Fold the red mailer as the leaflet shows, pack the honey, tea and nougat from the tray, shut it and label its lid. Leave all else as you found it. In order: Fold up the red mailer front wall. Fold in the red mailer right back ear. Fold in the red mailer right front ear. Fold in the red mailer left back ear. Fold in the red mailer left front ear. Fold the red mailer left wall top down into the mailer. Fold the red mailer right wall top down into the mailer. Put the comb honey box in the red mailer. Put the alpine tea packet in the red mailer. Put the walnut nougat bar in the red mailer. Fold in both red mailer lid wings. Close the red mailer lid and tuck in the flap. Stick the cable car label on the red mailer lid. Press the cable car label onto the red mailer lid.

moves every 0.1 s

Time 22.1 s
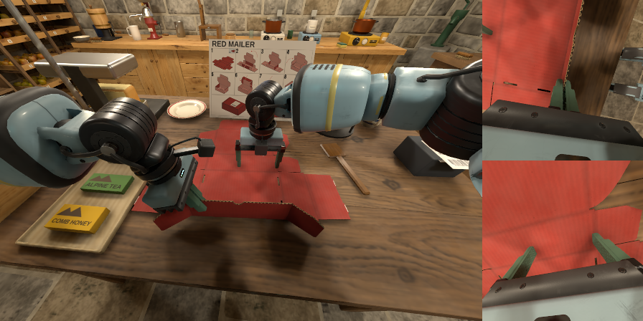C545 R510597338499600500600501497110e574525296 L477582295534594498497499400002e384537278 E500546

L500467512494500500500
L500466517490500501500
L501467521487500501500
L502469525485500501500
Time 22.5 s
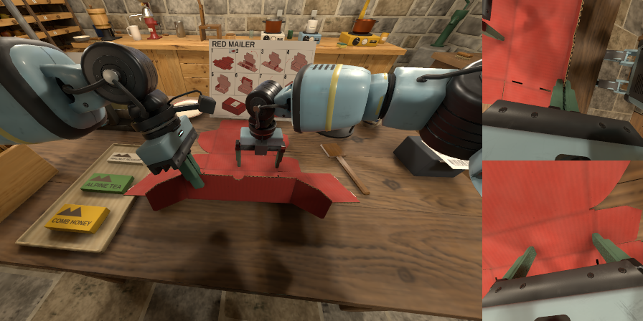C545 R510597338499600501600501496110e574525296 L477568302534592480496481402002e389533282 E500546

L502472528483500501500
L502476530484500501500
L502480529486499501500
L502485524489499501500
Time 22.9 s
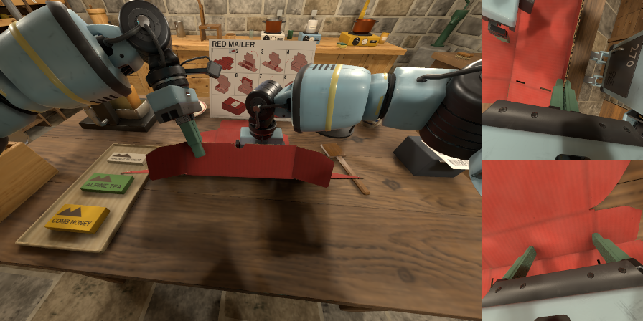C545 R510597338499600501600501496110e574525296 L477558313533584458496457410002e401531288 E500546

L501498506499500500500e504495502
L500511487511500500500
L500519477517500499500
L500524475518500499500
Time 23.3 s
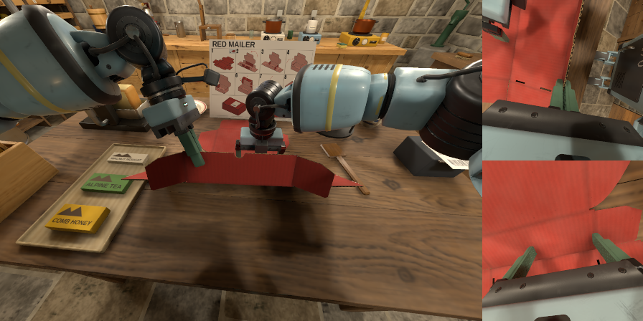C545 R510597338499600501600501496110e574525296 L477563306533590471496470405002e396530286 E500546

L500528476519500499500
L500530478519500499500
L500528483516500499500
R501508499 L500522488512500499521
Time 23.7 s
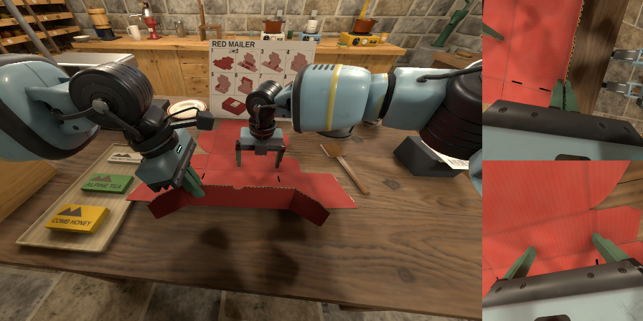C545 R510597338499600501600501496110e574525296 L477575297534594495497496400003e386533280 E500546

R501494499 L499506496506500499500e494497495
R502477500499499499500 L497489503502501500534
R505462506500492500500 L490479506
R509458512500484500500 L481477507500500500525
